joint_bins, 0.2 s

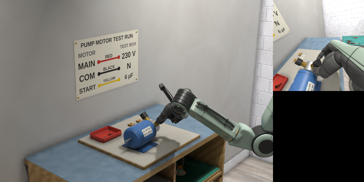R joints -23 14 110 -55 -104 120, 625 17 120, 70 -14 -71, -25 -97 -6, 17, tips 19 31 148, 22 80 150, 8 54 79, -14 50 70. Torso joints 609. Base. Camera 37 1484 751, 42 -86 -30, -90 -44 0

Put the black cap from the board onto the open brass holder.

128 128 128 128 128 128 24 118 133 128 137 124 128 128 128 129 128 128 129 128 128 128 128
